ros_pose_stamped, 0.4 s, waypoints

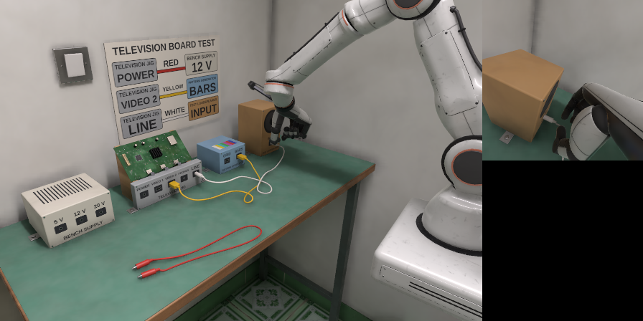R 656 -196 61, 26 -2 -97, -9 -100 0, 6, tips 24 47 155, 25 87 157, 9 61 105, -14 57 94, -30 55 85. Base. Camera 45 789 508, 57 -71 -41, -78 -63 0
pose: {position: {x: 0.6560, y: -0.1962, z: 0.0609}, orientation: {x: 0.990, y: -0.047, z: 0.130, w: 0.006}}
gripper: {position: 0.0057}
thumb: {thumb_x: 0.0242, thumb_y: 0.0469, thumb_z: 0.1548}
index: {index_x: 0.0250, index_y: 0.0867, index_z: 0.1569}
middle: {middle_x: 0.0088, middle_y: 0.0612, middle_z: 0.1053}
ring: {ring_x: -0.0141, ring_y: 0.0568, ring_z: 0.0939}
little: {little_x: -0.0300, little_y: 0.0555, little_z: 0.0847}
base: {forward: 0.0000, left: 0.0000, turn_left: 0.000}

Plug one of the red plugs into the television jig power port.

pose: {position: {x: 0.5579, y: -0.0790, z: 0.0751}, orientation: {x: 0.987, y: 0.096, z: 0.131, w: -0.012}}
gripper: {position: 0.0081}
thumb: {thumb_x: 0.0242, thumb_y: 0.0449, thumb_z: 0.1548}
index: {index_x: 0.0250, index_y: 0.0868, index_z: 0.1568}
middle: {middle_x: 0.0087, middle_y: 0.0615, middle_z: 0.1057}
little: {little_x: -0.0297, little_y: 0.0555, little_z: 0.0849}
